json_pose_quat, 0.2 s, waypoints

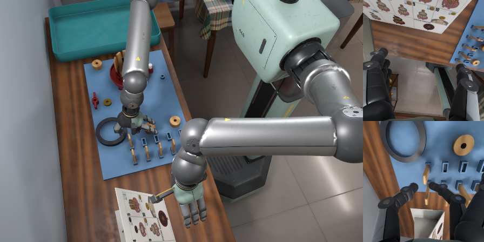R 598 0 143, 16 -1 -99, -98 13 -16, 20, tips 0 -20 145, 23 102 129, 0 18 147, -23 102 129. L 532 359 347, 0 0 -100, 0 -100 0, 126, tips 0 76 145, 23 -74 147, 0 -74 147, -23 -74 147. Base. Camera 664 555 1183, -23 -44 -87, -91 40 4
{"right": {"position": [0.598, 0.000, 0.143], "rotation": [0.055, -0.659, 0.748, -0.056], "gripper": 0.020, "thumb": [0.000, -0.020, 0.145], "index": [0.023, 0.102, 0.129], "middle": [0.000, 0.018, 0.147], "ring": [-0.023, 0.102, 0.129]}, "left": {"position": [0.532, 0.359, 0.347], "rotation": [0.000, 1.000, 0.000, -0.001], "gripper": 0.126, "thumb": [0.000, 0.076, 0.145], "index": [0.023, -0.074, 0.147], "middle": [0.000, -0.074, 0.147], "ring": [-0.023, -0.074, 0.147]}, "base": [0.000, 0.000, 0.000]}

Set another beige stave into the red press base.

{"right": {"position": [0.597, -0.001, 0.122], "rotation": [0.050, -0.661, 0.747, -0.059], "gripper": 0.015, "thumb": [0.000, -0.016, 0.145], "index": [0.023, 0.103, 0.128], "middle": [0.000, 0.015, 0.147]}}
